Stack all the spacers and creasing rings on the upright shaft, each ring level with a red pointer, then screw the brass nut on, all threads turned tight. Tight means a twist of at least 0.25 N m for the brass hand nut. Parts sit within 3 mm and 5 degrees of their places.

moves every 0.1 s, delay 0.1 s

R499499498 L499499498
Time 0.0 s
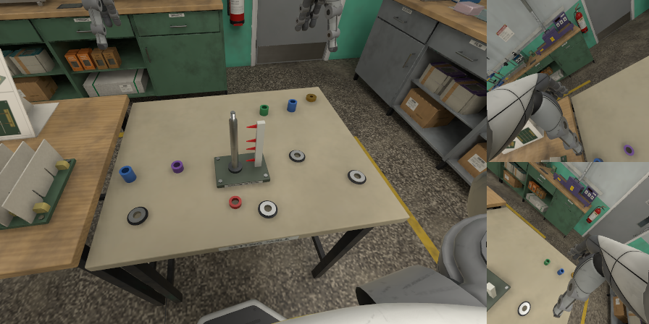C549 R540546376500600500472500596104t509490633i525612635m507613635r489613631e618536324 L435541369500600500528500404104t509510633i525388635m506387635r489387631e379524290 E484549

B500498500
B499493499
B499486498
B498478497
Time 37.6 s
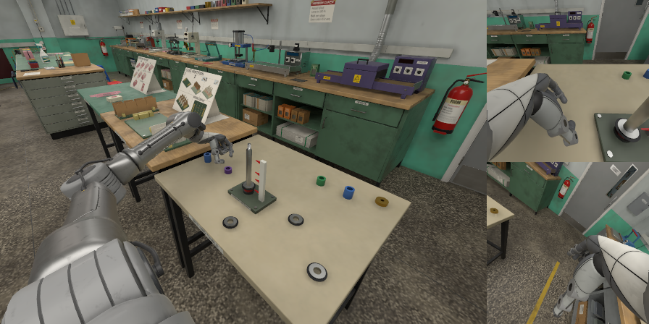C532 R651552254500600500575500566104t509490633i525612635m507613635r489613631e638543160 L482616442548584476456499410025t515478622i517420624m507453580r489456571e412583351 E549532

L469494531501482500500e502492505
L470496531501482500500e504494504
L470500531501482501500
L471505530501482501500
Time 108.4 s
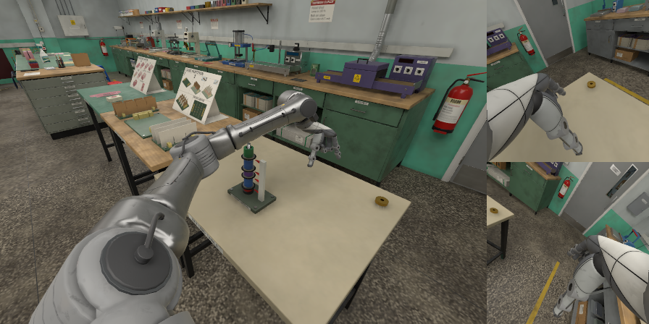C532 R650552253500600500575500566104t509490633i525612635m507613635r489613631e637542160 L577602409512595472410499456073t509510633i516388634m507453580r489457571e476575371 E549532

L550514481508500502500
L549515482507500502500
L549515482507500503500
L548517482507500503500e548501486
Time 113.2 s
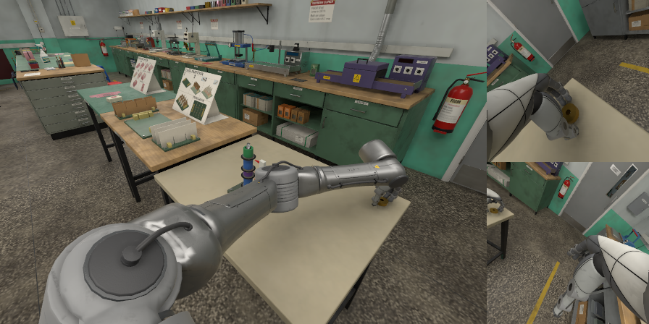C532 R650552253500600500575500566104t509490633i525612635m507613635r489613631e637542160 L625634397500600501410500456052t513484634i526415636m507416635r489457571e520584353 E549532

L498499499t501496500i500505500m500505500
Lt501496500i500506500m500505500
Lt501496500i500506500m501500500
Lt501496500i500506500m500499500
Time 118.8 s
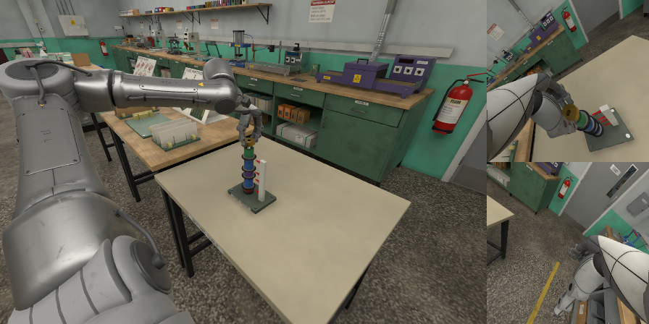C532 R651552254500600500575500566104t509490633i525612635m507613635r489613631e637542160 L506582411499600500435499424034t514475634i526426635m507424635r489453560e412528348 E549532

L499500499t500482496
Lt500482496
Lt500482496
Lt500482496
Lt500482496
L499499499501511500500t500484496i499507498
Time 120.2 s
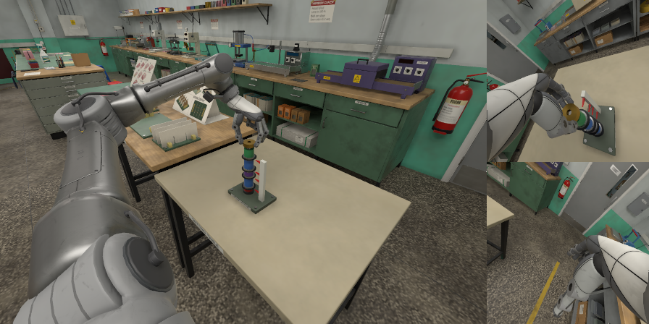C532 R651552254500600500575500566104t509490633i525612635m507613635r489613631e638542160 L506582411501600501404501528034t514475634i526425636m507424635r489453560e423549360 E549532

L501501498500531501500t500499500i500501500m500501500
L500501498500507501500t500501500i500499500m500499500
L500501498500476501500
L499500498500454501500i500499500m500498500e455477479
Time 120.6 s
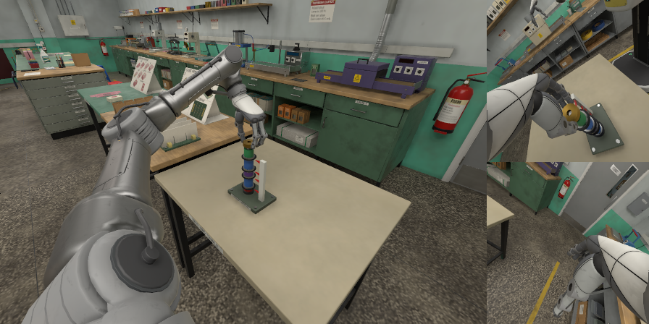C532 R651552254500600500575500566104t509490633i525612635m507613635r489613631e637542160 L506583411501600500425501566037t514477634i526425636m507424635r489453560e436556367 E549532

L498498498500446500500t500500499i500499500m500498500
L499497497500446499500t500503500i500496500m500495500
L501498498501447498500i499493499m500495500r500502504
L501499499501449499500m500496500r500501505
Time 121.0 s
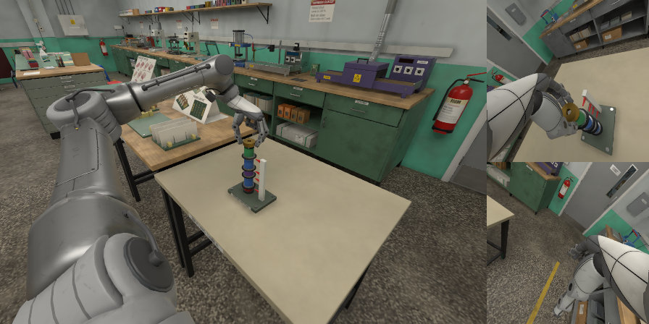C532 R651551254500600500575500566104t509490633i525612635m507613635r489613631e638542161 L506582411499600500401499489042t514479634i526421636m507420635r489453560e414536353 E549532

L500499498501451499500i500497500m500499500r500501506
L500500497501451499500r500501506
L500500497501450499500i500501500r500501505
L500499499501447499500t500498500r500502505
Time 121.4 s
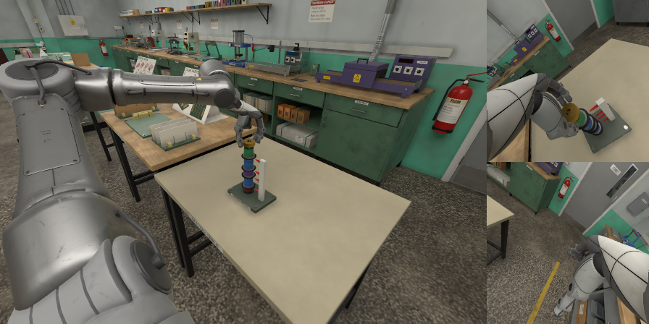C532 R651552254500600500575500566104t509490633i525612635m507613635r489613631e637542161 L506582411498600499427498431048t513481634i526417636m507417635r489455567e412527348 E549532

L500499500502445499500t501495500i500504500m500504500
L500500500502446500500i500505500m500505500e536555536
L501499499501464501500t501495500
L501498498501489502500t501496500i500505500m500505500
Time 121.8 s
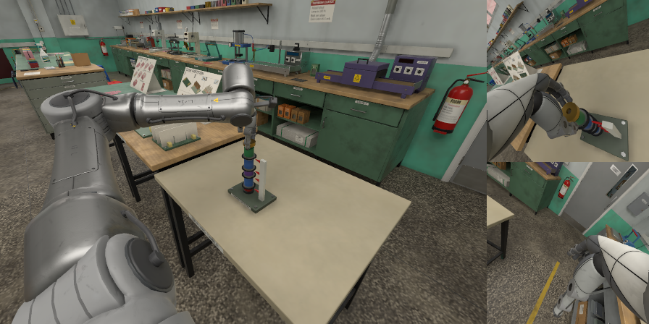C532 R651552254500600500575500566104t509490633i525612635m507613635r489613631e638542161 L506583411501600500497500400041t514477634i526420635m507420635r489457571e420545358 E549532

L499499498500517501500t500498500i500501500m499500500
L498499498500539501500t500494499i500502500m499502500r500500498
L498499498500550500500t501489498i499504499m500504499r500500497
L499498498500553499500t501488497i499506498m500505498r500500497
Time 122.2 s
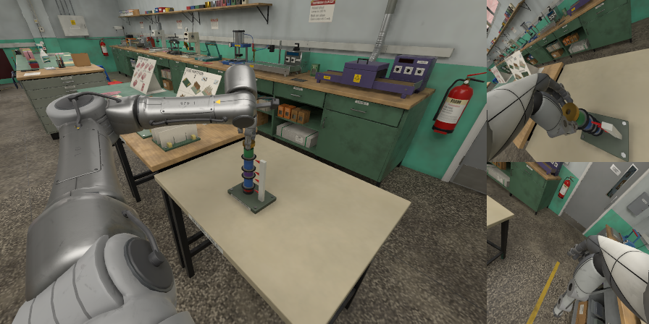C532 R651552253500600500575500566104t509490633i525612635m507613635r489613631e637542160 L506583411499600500481500402037t514476634i526422636m506422635r489457571e417542356 E549532

L500498499500552499500t500488498i499509499m500508498r500500497
L501497499500550498500t500489498i499509499m500509498r500500497
L500497499500550498500t500489498r500500497
L500498499500551499500t500487497i499506498m501507498r500500497e510539521
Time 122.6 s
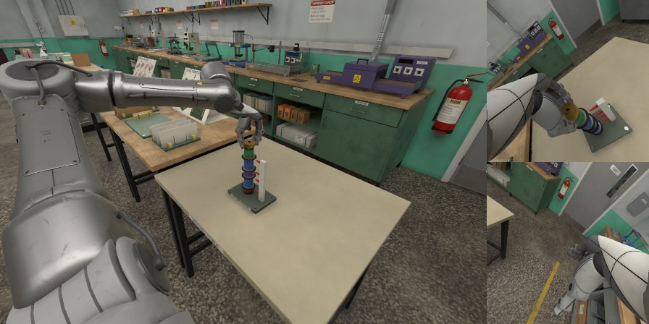C532 R651552254500600500575500566104t509490633i525612635m507613635r489613631e638542161 L506583411499600500418499442035t514474634i525424636m506423635r489457567e412528348 E549532

L500498498500552500500t500487497m501506498r500499497
L500498498499553500500t500487497r500499497
L500498498499554500500t500487497r500499497
L501498498500553500500t500488497r500499498
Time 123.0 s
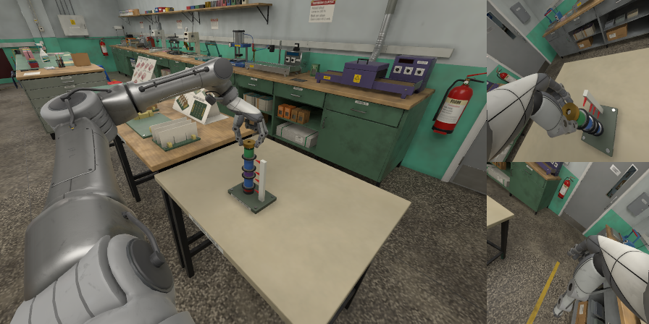C532 R651552254500600500575500566104t509490633i525612635m507613635r489613631e638542160 L506583411500600501401500515035t514475634i525424635m507423635r489456563e420546358 E549532

L501498497500543501500t500494499i500503500m500503499r500499500
L501498497500525502500t500499500i500499500m499500500r500500502
L500498498500497502500t500499500m500499500r500501502
L499498498499467501500t500499500i500498500m500498500e468487486
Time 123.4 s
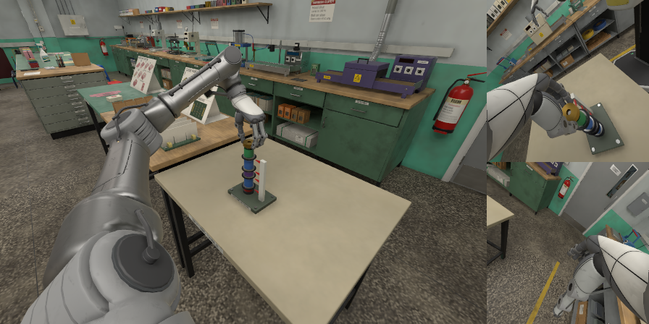C532 R651552253500600500575500566104t509490633i525612635m507613635r489613631e637542160 L506583411502600500427501568036t514477634i526425635m507424635r489455562e436557367 E549532

L498498498500449501500t500499500i500498500m500498500
L498498498500445501500t500500499i500498500m500497500
L500498498500446500500t499504499i500495500m500495500r500500501
L500500498501447499500i500496500m500496500r500501504
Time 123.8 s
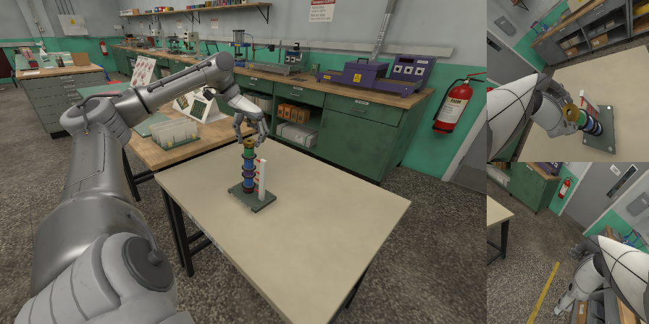C532 R651551253500600500575500566104t509490633i525612635m507613635r489613631e638542160 L506582411499600500401499513039t514477634i526422635m507422635r489456563e420546358 E549532

L500500498501449499500t500503500r500501506
L500499498501451499500
L500499498501452499500r500500504
L500500498501449500500
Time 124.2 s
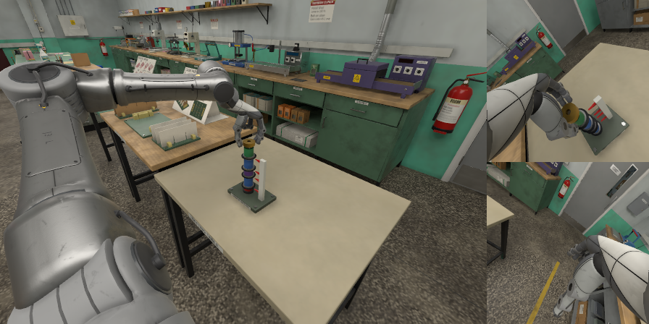C532 R651552254500600500575500566104t509490633i525612635m507613635r489613631e637542161 L506582411499600499425498434047t513481634i526418635m507418635r489457569e412527348 E549532

L500500499502445500500t500497500i500501500m500502500e513545526
L500499501502444500500t501495500i500504500m500505500
L501498500502449500500
L501498498502469501500t501496500i500504500m500505500
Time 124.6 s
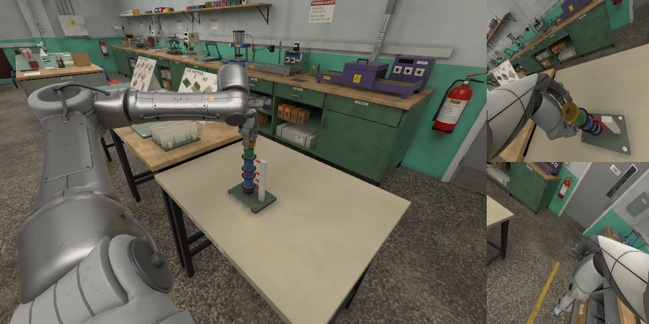C532 R651552254500600500575500566104t509490633i525612635m507613635r489613631e638542161 L506583411500600499484499401043t514479634i526419635m507420635r489457571e417542356 E549532

Lt501497500i500504500m500504500
Lt501497500i500504500m500500499
Li500501500m500503499
L499499499500505500500t500493499i499503499m500506498r500499498
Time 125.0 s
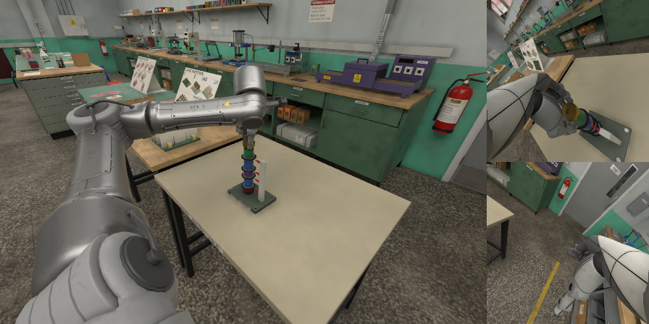C532 R651552253500600500575500566104t509490633i525612635m507613635r489613631e637542160 L506583411500600500511500401037t514476634i526422636m507421636r489457571e423549361 E549532

L500499499500524500500t500489498i499506499m500508498r500500497
L499499499500543500500t500489498r500500497
L498499498500552500500t501488497i500506499m500507498r500500497
L499499498500553500500t501488498r500500497
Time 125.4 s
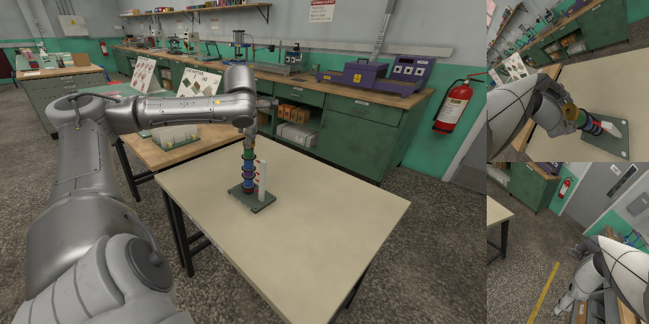C532 R651552254500600500575500566104t509490633i525612635m507613635r489613631e637542160 L506583411499600500478499402035t514475634i525423635m507423635r489457568e416542355 E549532

L500498499500551499500t500489498i499507499r500500497
L500498499500549498500t500490498m500508498r500500497
L500498499500550498500t500489498r500499497e504518510
L500498499500551499500t500488498r500499497
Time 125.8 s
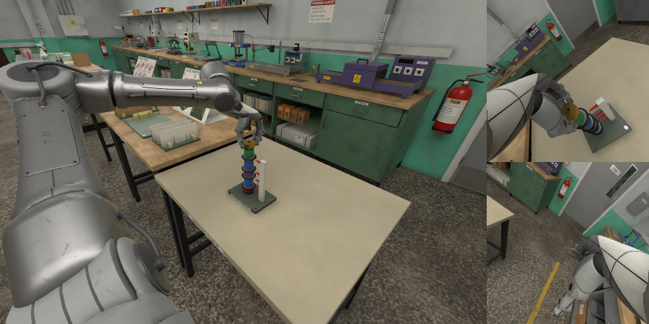C532 R651552254500600500575500566104t509490633i525612635m507613635r489613631e637542161 L506583411499600500412499452035t514475634i525424635m506424635r489456564e412531350 E549532

L500498499500552499500t500488497
L500499498499553500500t501487497m500505499r500499498
L500499498500554501500t500487497
L501499498500553501500t500489498i500505499
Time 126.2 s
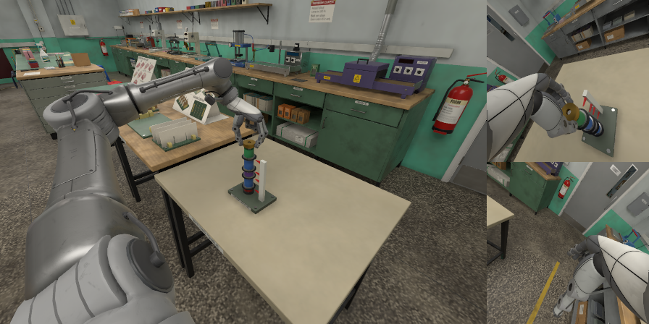C532 R651552254500600500575500566104t509490633i525612635m507613635r489613631e638542160 L506583411501600501401501517035t514475634i525424636m506424635r489455562e420547358 E549532

L501498498499540501500t500495499i500502499m500502499
L501498497499521501500t500500501i500499500m500499500r500501501
L500498497500490502500t500500499
L499498498500462502500t500499499i500498500m500498500
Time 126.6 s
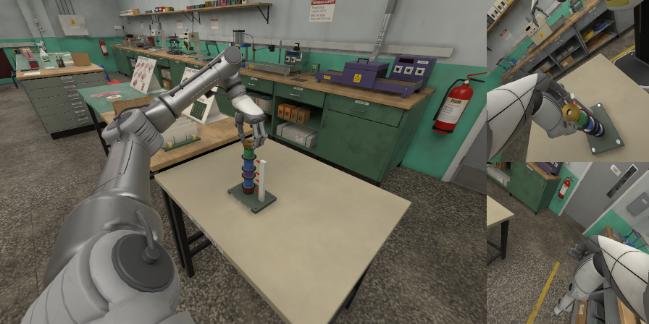C532 R651552253500600500575500566104t509490633i525612635m507613635r489613631e637542160 L506583411502600500426502568036t514477634i526424635m506425635r489455561e436557367 E549532

L498498498500448501500t500499499i500498500m500498500e450472475
L498498498500445500500t500499500i500497500m500497500
L499499498501445500500t499503500i500495500m500495500r500500502
L500499498501446500500r500501505
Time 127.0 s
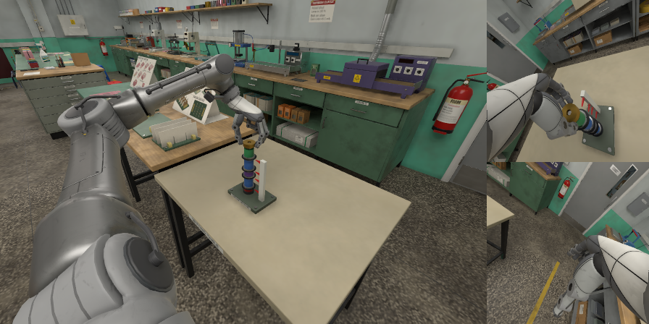C532 R651552253500600500575500566104t509490633i525612635m507613635r489613631e638542160 L506583411499600500400499508040t514478634i526422635m506422635r489456562e419546358 E549532

L501499498501448499500r500501506
L501499498501451499500t500501500r500501506
L500500498501450499500r500500505
L499500499502447499500
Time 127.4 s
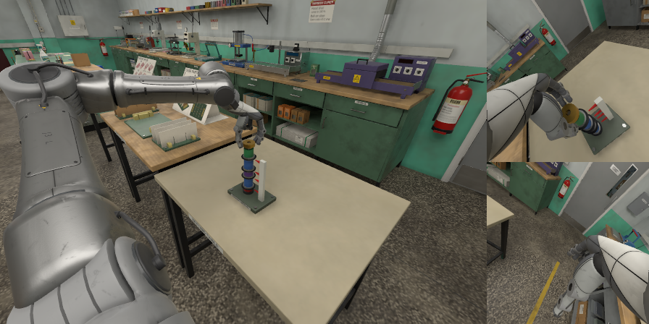C532 R651552254500600500575500566104t509490633i525612635m507613635r489613631e637542161 L506583411498600499422498437047t513481634i526418635m506418635r489457568e412529349 E549532

L499499500502445500500t501497500i500503500m500503500
L500498500502444500500t501495500i500505500m500505500
L501498499502455501500
Lt501496500i500505500m500505500
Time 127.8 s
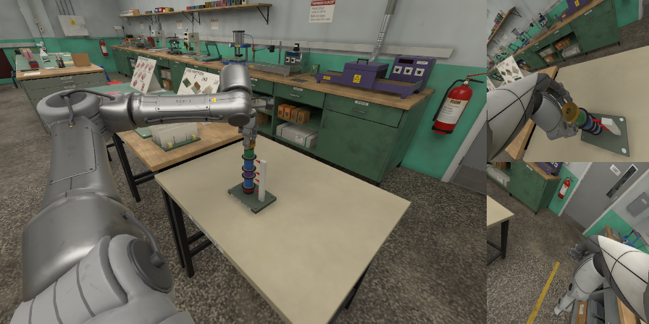C532 R651552254500600500575500566104t509490633i525612635m507613635r489613631e638542161 L506583411500600499490499400042t514479634i526420635m506421635r489457571e418545357 E549532

L500498498501505501500t500497500i500504500m501500500
L498498498501531500500t500497500e475475482
L498498498500547500500t500499500i500501500m500502499
L498498498500553500500t500495499i499503499m500505499r500500499
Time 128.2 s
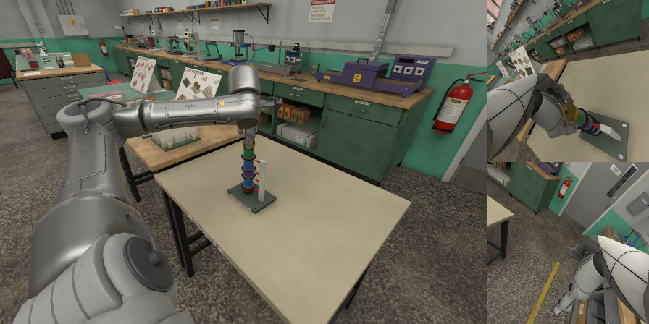C532 R650552253500600500575500566104t509490633i525612635m507613635r489613631e637542160 L506583411499600499489499401037t514476634i526423636m507421636r489457571e418545357 E549532

L500498498500552499500t500490498i499507498m499507498r500500497
L501497499501550498500t501489498i499508499m500508498
L500497500501549498500t500489498i499508499m500508498r500500497
L499497500500549498500t501488497i499506499r500500497e507530516
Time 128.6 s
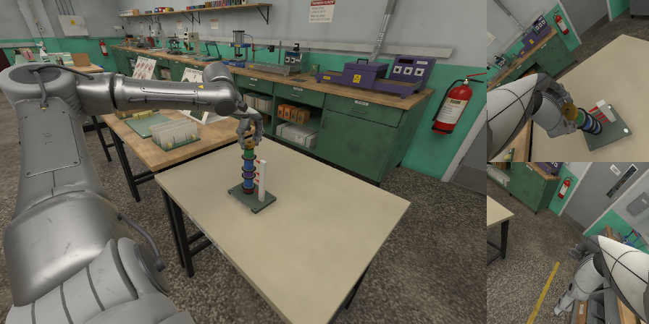C532 R651552254500600500575500566104t509490633i525612635m507613635r489613631e637542160 L506584411498600500423498436035t514475634i526424635m506423635r489456569e412529348 E549532

L499498500500550499500t501487497r500500497
L500498500500552499500t501488498i500505499r500500497
L500498499499553500500t501488498i500504499r500499497
L500498499499553501500t501488497r500499497
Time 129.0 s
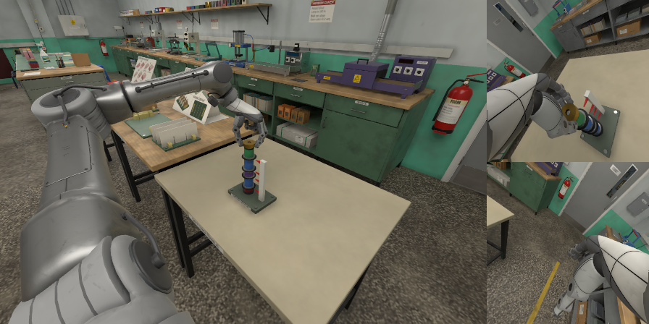C532 R651552254500600500575500566104t509490633i525612635m507613635r489613631e638542161 L506583411500600501400500505035t514475634i526425635m507424635r489456565e417544357 E549532

L501498499500550501500t500491498i499503499m500504499
L502498498500534501500t500498500i500501500m500501500r500501501
L501498498500512501500t500501500i500499500m500499500r500501502
L500498498500481501500
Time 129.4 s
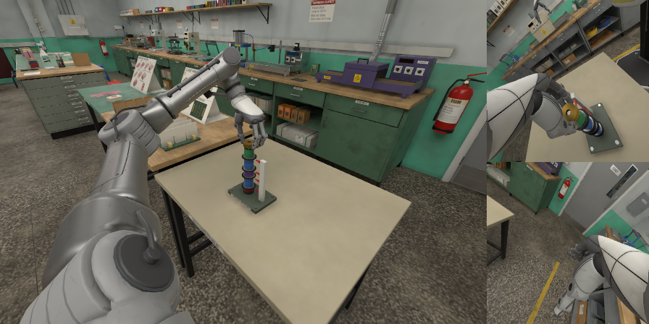C532 R651552254500600500575500566104t509490633i525612635m507613635r489613631e637542160 L506583411502600500424501566036t514477634i526425635m507424635r489456563e436557366 E549532

L500498499500457501500t500499500i500498500m500498500e458483481
L498498498500446501500t500499500i500498500m500498500
L498498498500445500500t500502500i500496500m500496500
L500498498501446499500t499503500i500495500m500496500r500500503
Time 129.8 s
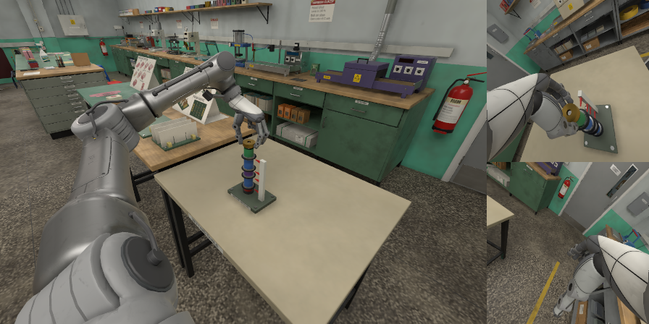C532 R651552253500600500575500566104t509490633i525612635m507613635r489613631e637542160 L506583411499600500402499522039t514478634i526423635m507422635r489456564e422550360 E549532

L501499498501447499500r500500505
L501499498501449499500t500501500r500500505
L500499498501451499500r500500504
L500500498501450499500
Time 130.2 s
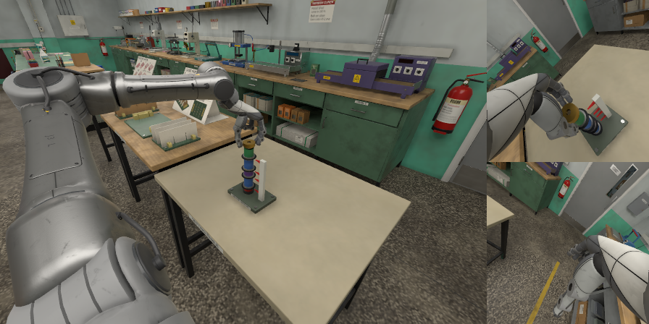C532 R651552254500600500575500566104t509490633i525612635m507613635r489613631e637542161 L506583411498600499415498447046t513481634i526419635m507418635r489457569e412530349 E549532

L500500499501446499500t500498500i500501500m500501500
L499499500502444500500t501495500i500504500m500505500e522557532
L500498500502445501500t501495500i500505500
L501497499502461501500t501495500i500505500m500505500
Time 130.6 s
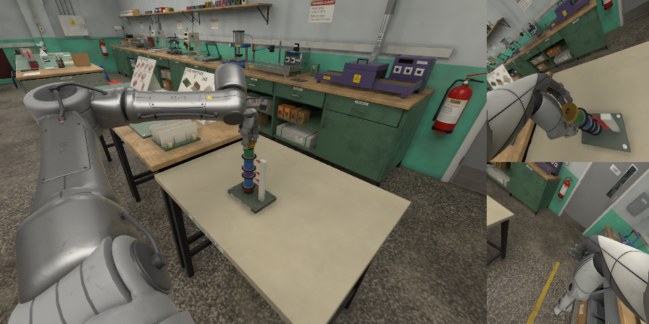C532 R651552254500600500575500566104t509490633i525612635m507613635r489613631e638542161 L506583411500600499477499403043t514479634i526420635m507419635r489457571e416541355 E549532

L501498498501482501500t500499500i499500500m500501500
Lt500496499i499502500m500503499
Lt500491498i499504499m500505498r500500497
L499498499501501501500t501488498i499507499m500507498
